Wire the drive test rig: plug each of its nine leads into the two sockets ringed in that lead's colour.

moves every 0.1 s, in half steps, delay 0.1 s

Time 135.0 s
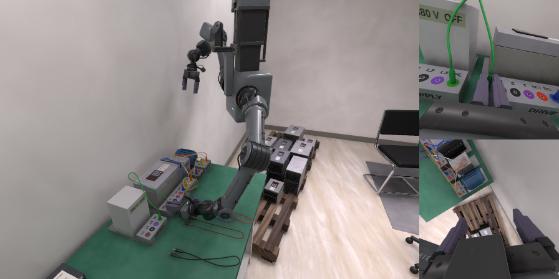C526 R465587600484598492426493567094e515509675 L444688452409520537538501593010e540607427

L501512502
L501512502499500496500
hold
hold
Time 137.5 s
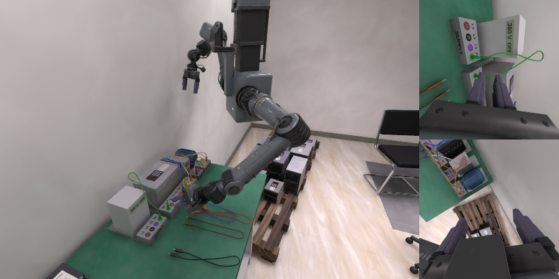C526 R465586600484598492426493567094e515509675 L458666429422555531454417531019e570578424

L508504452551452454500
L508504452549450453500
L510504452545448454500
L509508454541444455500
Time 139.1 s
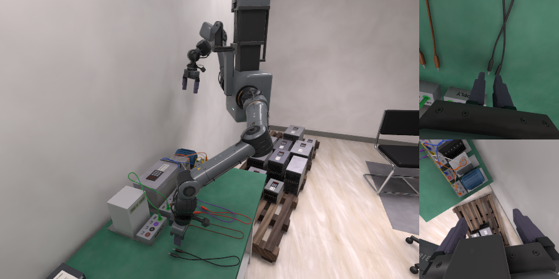C526 R465586600484598492426493567094e515509675 L465688401480598506471501404019e540588423

hold
L500502500
L500514500
L502526499
L502538499500502500500
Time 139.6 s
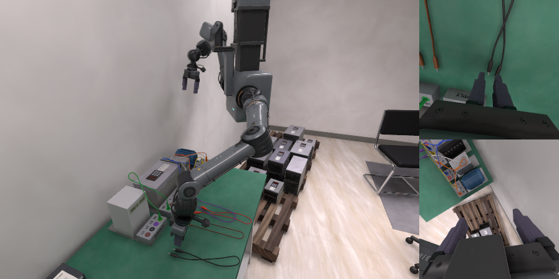C526 R465586600484598492426493567094e515509675 L465691401480598506471501404019e539589423

L500544500
L500544500
L500540500498500501500
L500530500
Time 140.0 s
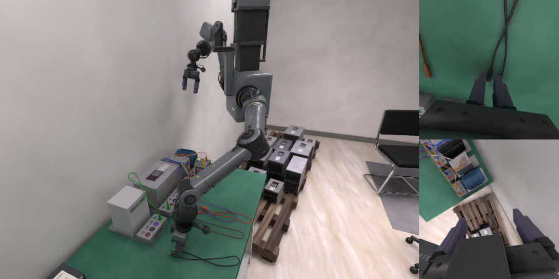C526 R465586600484598492426493567094e515509675 L465700400480598507470501405019e536593424

L500520500
hold
L500502500
hold
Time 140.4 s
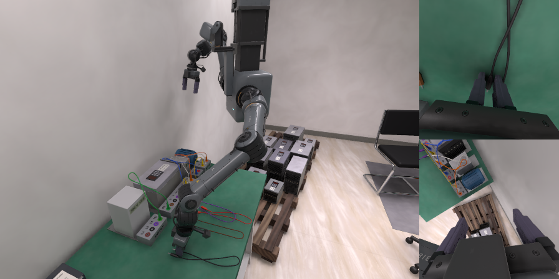C526 R465586600484598492426493567094e515509675 L465703401480598506470500405019e535594425

L500500500500500500481
hold
L500500500
hold
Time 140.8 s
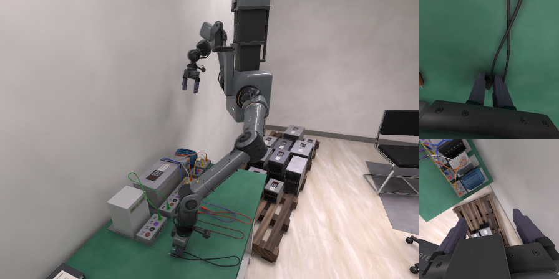C526 R465586600484598492426493567094e515509675 L465703401480598506470500405019e535594425

hold
hold
hold
hold
L501472502498502501500
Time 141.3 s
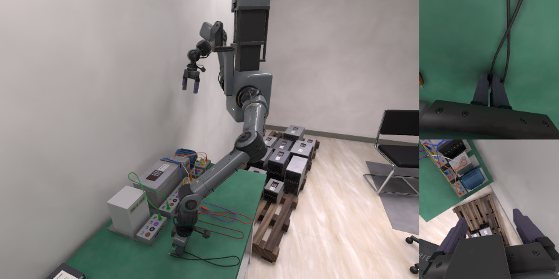C526 R465586600484598492426493567094e515509675 L465703401480598506470500405010e535594425

L499440504494504500500
L498410505487508498500
L493392509478512497500
L491378510469518496500
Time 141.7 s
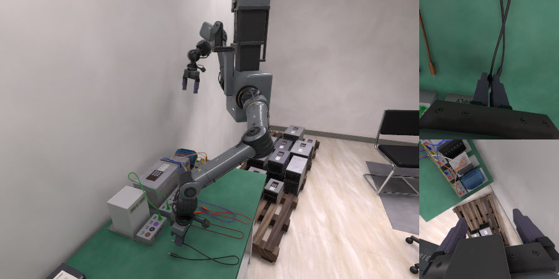C526 R465586600484598492426493567094e515509675 L464685402481598497465490407010e543587422

L489374510462524495500
L486380514456538495500
L485396518456554497500
L489428523461568499500
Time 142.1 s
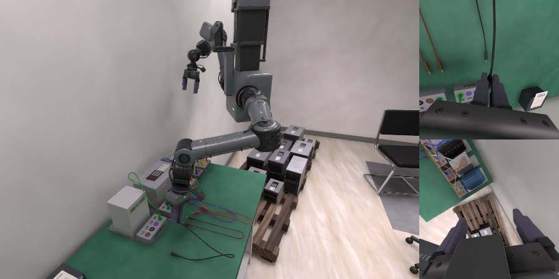C526 R465586600484598492426493567094e515509675 L462660405478594472440465428010e548581422

L490462525466576499500
L490488527469578503500
L493502528472578504500
L493512528470578506500
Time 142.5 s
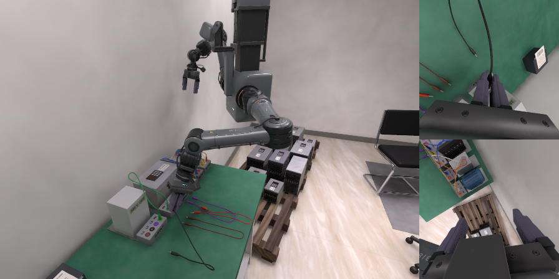C526 R465586600484598492426493567094e515509675 L460655410462587468415453475010e556580422

Re500502500 L493518528467578510500e563500509
L493524528465576510500
L492526526462574513500
L493530522459570517500
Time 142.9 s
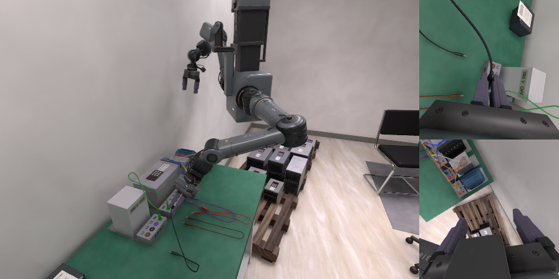C526 R465586600484598492426493567094e515509675 L458660417438575477425451544010e571579424

L490532519457568522500
L488536513454566527500
L487540507454564531500
L484548497453560536500
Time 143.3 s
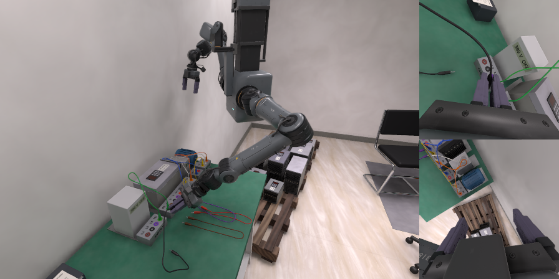C526 R465586600484598492426493567094e515509675 L456668420417555491466464587010e571579424

L478554493453556540500
L468554494453546542500
L456552497456536543500
L434542507469524532500
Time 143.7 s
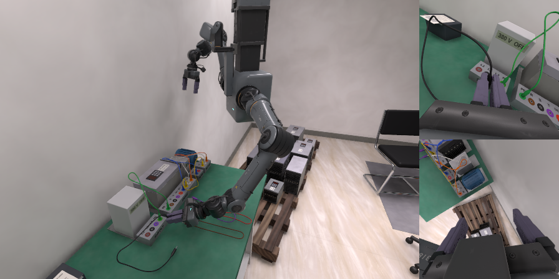C526 R465586600484598492426493567094e515509675 L450678418405531507504489599010e557589422

L414526514486510515500
L416510509e438532516
L438504505
L465500502
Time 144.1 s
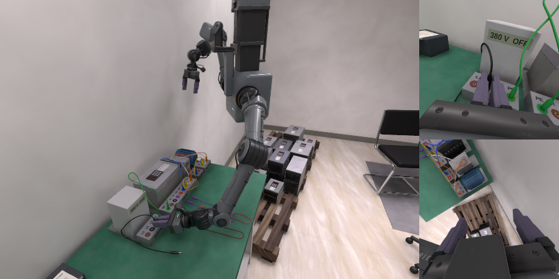C526 R465586600484598492426493567094e515510675 L432683421403522512513500599010e536604427

hold
hold
L500500500
L500506500
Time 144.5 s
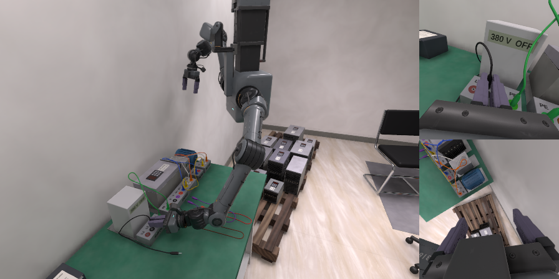C526 R465586600484598492426493567094e515510675 L431683421403522512512500599010e535604427

L501512502
L503514501
L502514499
L503516501
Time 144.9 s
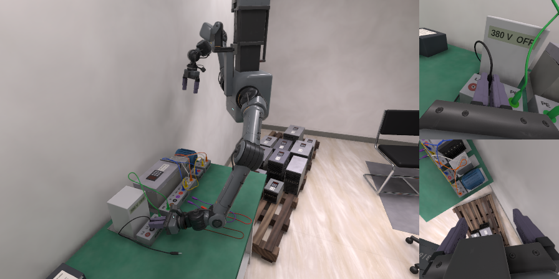C526 R465586600484598492426493567094e515510675 L431686421403522512512500599010e534607428

L506516504
L506512506
hold
L506506504501502497500
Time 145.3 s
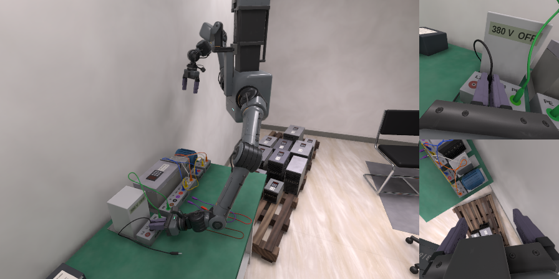C526 R464586600483598492426493567094e515510675 L431687421403521511512501599010e533608429

hold
hold
L504516505
L501524504501500496500
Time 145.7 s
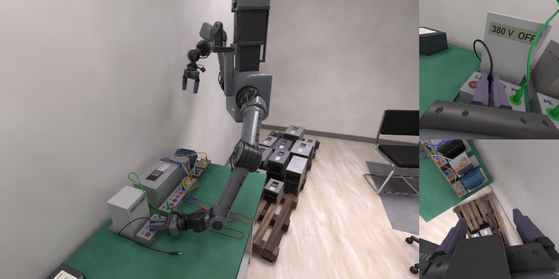C526 R465586600484598492426493567094e515510675 L431688421403521512512500599010e533609429

L504528505
L504528505500500494500
L506528504
L506528504500500494500
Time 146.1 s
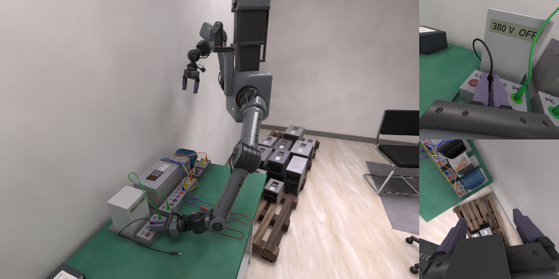C526 R465587600483598492426493567094e515509675 L431689421403520512512500599010e532610430

L504520505501500496500
L503514503
L501512502
hold
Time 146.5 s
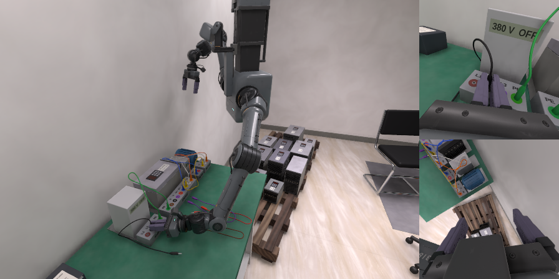C526 R465587600484598492426493567094e515510675 L431689421403520512513500599010e533610430

hold
L501506502499500498500
L500502500500500500510
L500500500500500500509
hold
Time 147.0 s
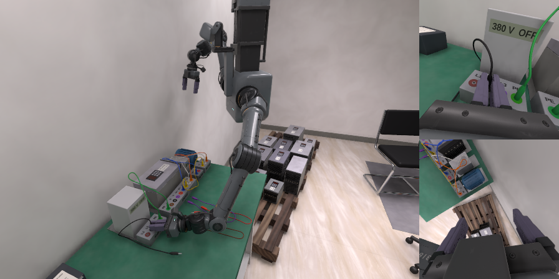C526 R465586600484598492426493567094e515510675 L431689421403520512513500599010e533611430

hold
hold
hold
hold
hold
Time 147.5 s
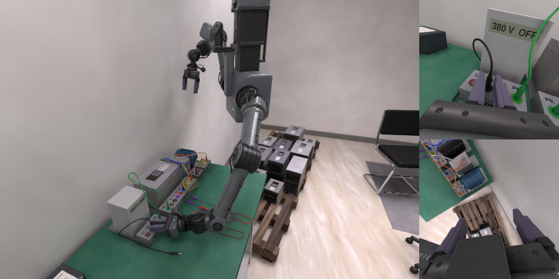C526 R465586600484598492426493567094e515510675 L431689421403520512513500599019e533610430

L502496499
L515478499
L528456496499500498500
L543434491499500492500
L551420488501500485506
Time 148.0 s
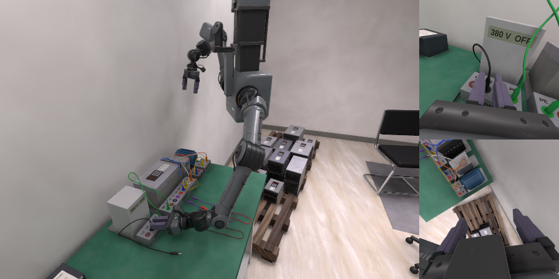C526 R465586601484598492426493567094e515510675 L435682420403522512512500599019e541600425

L547426483501500474500
L539442480499500462500
L534454477498500454500
L532474470498500446500
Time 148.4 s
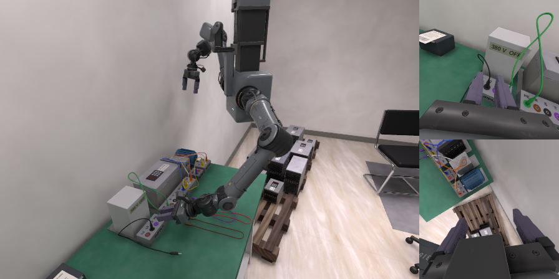C526 R465587600484598492426493567094e515510675 L445667416410543511511498599025e563583422

L529490462498500441500
L528500458497498437500
L528510454495496432500
L527526452493496426500
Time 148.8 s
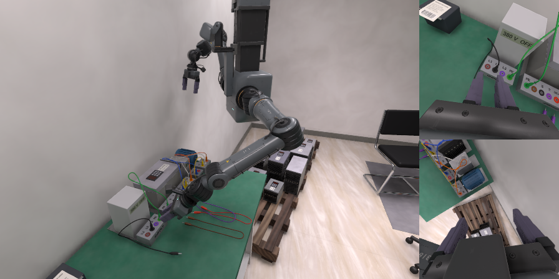C526 R465586600484598492426493567094e515510675 L452665408437577508509496600025e560581422

L524548455493496422500
L519568465493496422500e316514519
L512584479493496432500e315522541
L508582487492498448500e337528554
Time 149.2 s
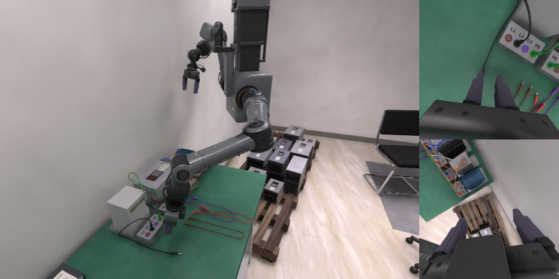C526 R465586600483598492426493567094e515509675 L457676399487599504504497600025e525585426

L506568494494500464500
L501544496494500479500
L499524498
hold
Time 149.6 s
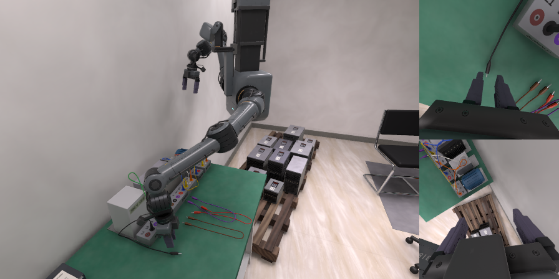C526 R465586601483598492426493567094e515509675 L458688398510600500503500600025e507590435

hold
hold
L500512500500502500500
L500526500500504500500
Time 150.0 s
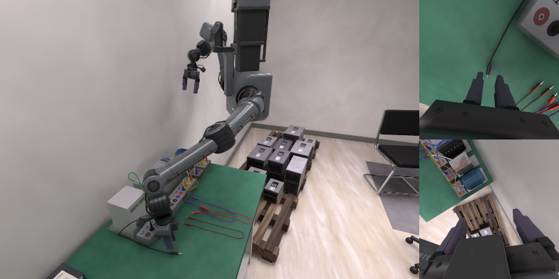C526 R465586600484598492426493567094e515509675 L458689398510599500503500600025e507591435

L500540500
L500546500500502500500
L500546500
L500540500
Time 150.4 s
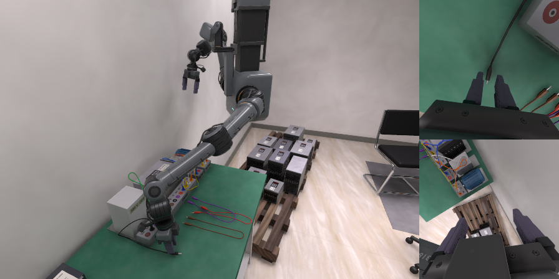C526 R465586600484598492426493567094e515509675 L458697398510599500505500600025e504595437

L500530500
L500518500
L500510500
hold
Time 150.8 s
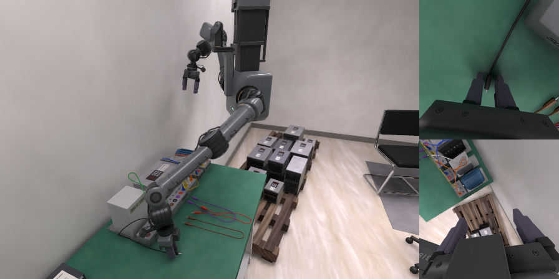C526 R465586600484598492426493567094e515509675 L458703398510599500505500600025e502600441

hold
L499500498500500500475
hold
hold
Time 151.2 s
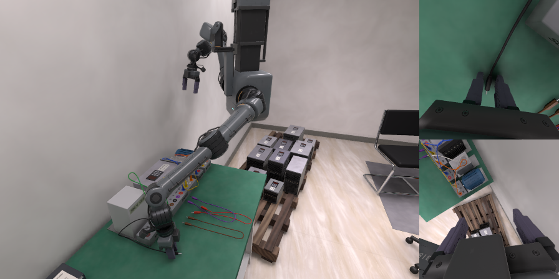C526 R465586600484598492426493567094e515509675 L458704398510599500505500600023e501601441

hold
hold
hold
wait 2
L495474491
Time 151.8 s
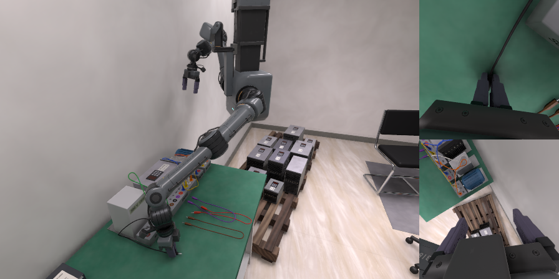C526 R465586600484598492426493567094e515509675 L458704398510599499505500600010e501601441

L487446481501502504500
L477418472505504513500
L474402469507506521500
L467390467511508530500
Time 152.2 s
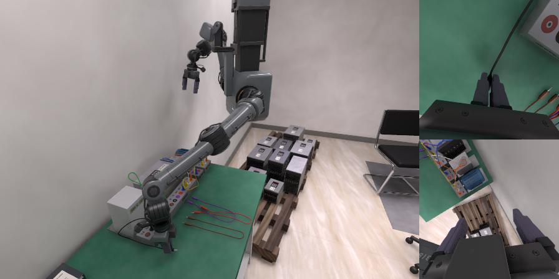C526 R465586600484598492426493567094e515509675 L453688393501600502508498600010e505591436

L458384471513510538500
L455382486512512540500
L453386511508512540500
L457398545504512530500
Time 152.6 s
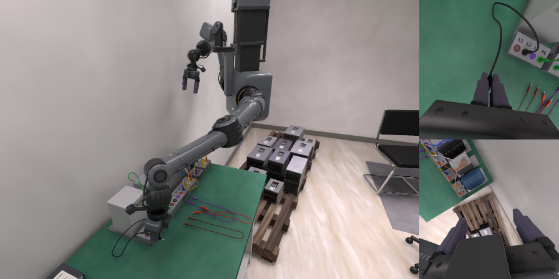C526 R465586600484598492426493567094e515510675 L444662390473596511518494598010e519580428

L462414577500512519500
L466434601495510510500
L473450614492508503500
L479464620494506500500
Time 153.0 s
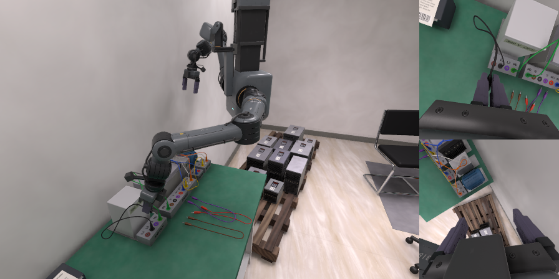C526 R465587600484598492426493567094e515509675 L436646410465593510526499597010e531576424

L482474623496506501500
L491488624499508509500e521500494
L500504623506508521500e547510489
L512530617514510540500e589524487
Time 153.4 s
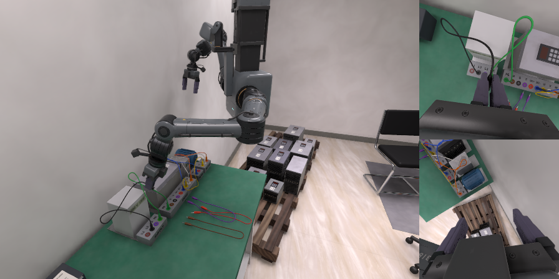C526 R464586600484598492426493567094e515509675 L434643434461592510530503595010e533576423

L524550608521510554500
L530556583525508557500
L530554553523506553500
L528552537523504551500
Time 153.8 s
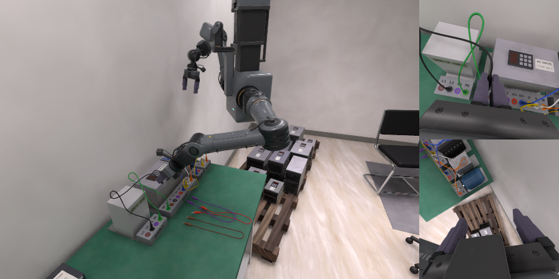C526 R465586601484598492426493567094e515509675 L439654456429565526535500594010e558582422

L529558532520504550500
L530566530518502549500
L528568526517502547500
L527576522515502541500
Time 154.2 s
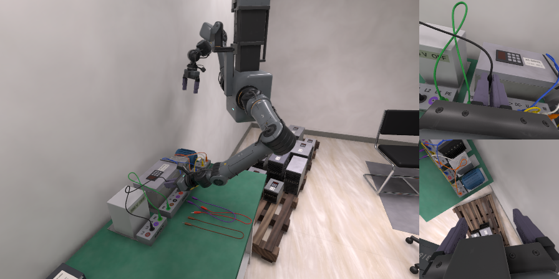C526 R465586600484598492426493567094e515509675 L444666462414536535537499593010e558585422

L525582521513502536500e411592519
L519570517509500524500
L510550509505500513500
L504528501
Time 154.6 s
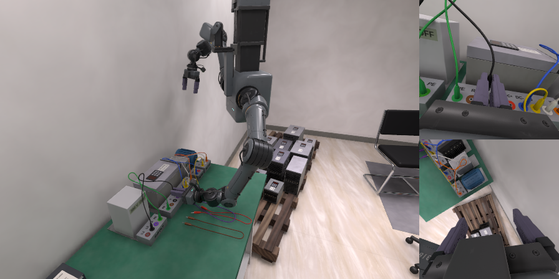C526 R465586601484598492426493567094e515510675 L449681466408513538538499593010e542602425

hold
hold
hold
L500506500
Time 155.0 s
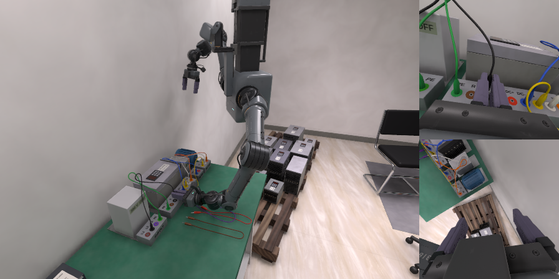C526 R465586600484598492426493567094e515510675 L449683466408512538538500593010e540606427

L499512498
L500514500
L500516500
L504516501
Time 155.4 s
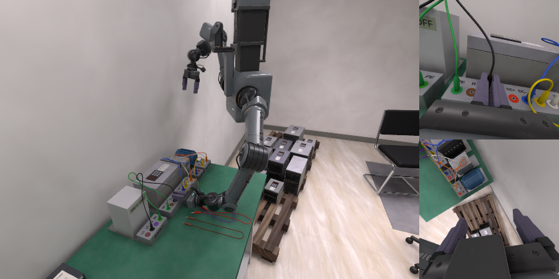C526 R465586600484598492426493567094e515510675 L449686466408512538538500592010e539608428

L507514502
L507510502
hold
hold
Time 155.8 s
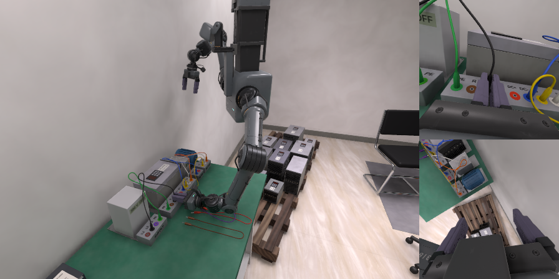C526 R464586600483598492426493567094e515510675 L449687466408511537538500593010e538610428

L505514502
L503524503499500496500
L503526503
L506526504498500494500
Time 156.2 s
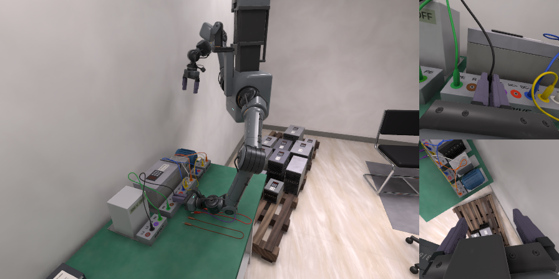C526 R465586600484598492426493567094e515510675 L449688466408510537538500593010e537612429

L506528504
L506526504497500492500
L505520502498500494500
L503514501
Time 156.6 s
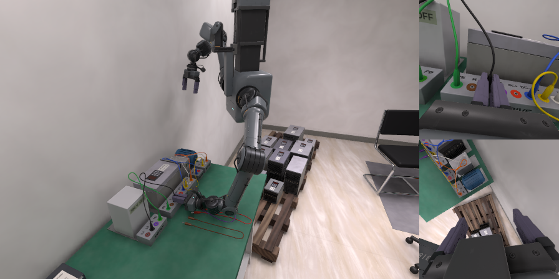C526 R465587600484598492426493567094e515510675 L449688466408509537538500593010e537613430

L501512502
hold
hold
L501506502499500498500
L500502500500500500510
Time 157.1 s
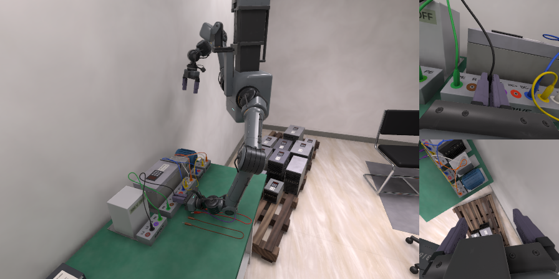C526 R465587600484598492426493567094e515510675 L449688466408510538538500593010e537612429

L500502500500500500509
hold
hold
hold
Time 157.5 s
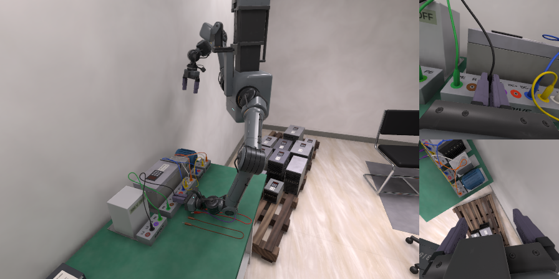C526 R465586600484598492426493567094e515510675 L449688466408510538538500593017e537613430

hold
L502496499
L515476495503500497500
L529452487508498493500
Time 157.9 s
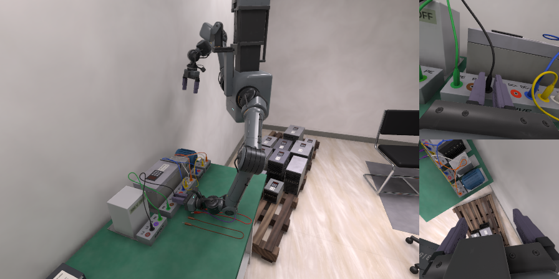C526 R465586600484598492426493567094e515510675 L449688466408510537538500593019e538612429

L541430477526496482500
L544420476545494471506
L536430476557490463500
L526450478562486454500
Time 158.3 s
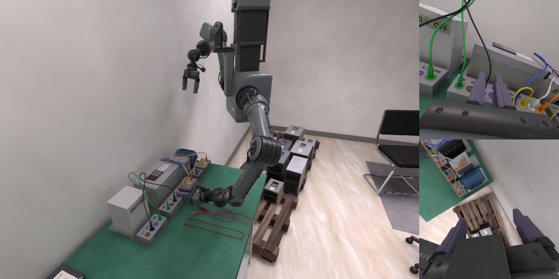C526 R465586600484598492426493567094e515510675 L458672461408516537531471591019e556592423

L517468475565482451500
L511482473565478449500
L510490473562476448500
L510494473560472449500
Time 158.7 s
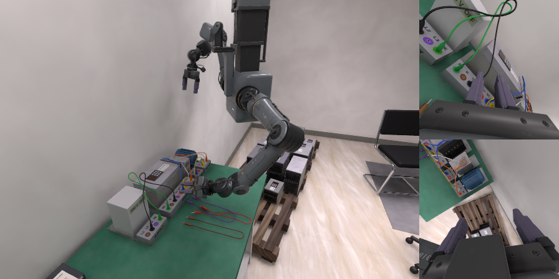C526 R465586600484598492426493567094e515510675 L462667457411530535504430571025e566583423

L509500471558468447500
L509502471556466448500e534484507
L509502471554460449500
L510502473552456450500
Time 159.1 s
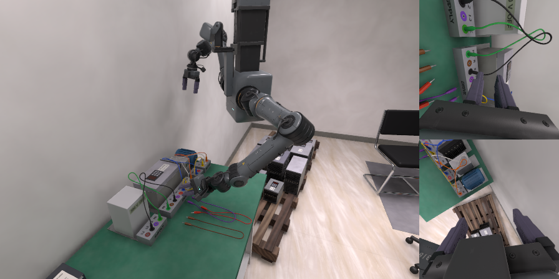C526 R465586600484598492426493567094e515510675 L464666450419549533460413530025e574578425

L510506475550454450500
L510506473546452452500
L510508475543448453500
L510512475540444452500
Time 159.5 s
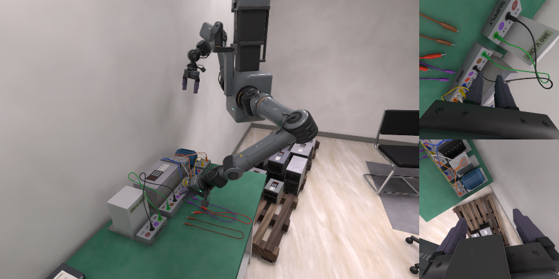C526 R465586600484598492426493567094e515510675 L466667445430566528429433480025e576576425

L511516477538442450500
L511520477531438451500
L511530477525436451500
L510540480520438450500
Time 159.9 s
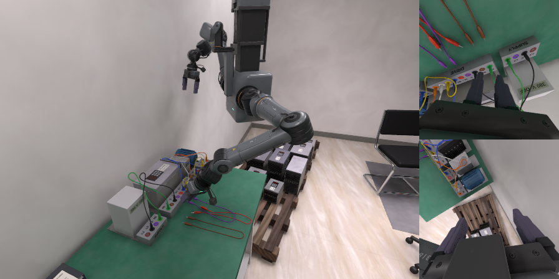C526 R465586600484598492426493567094e515510675 L469671439449584519434476429025e570578424

L507556483511444454500
L506568487502454457500
L506564494496470465500
L503550497494486477500
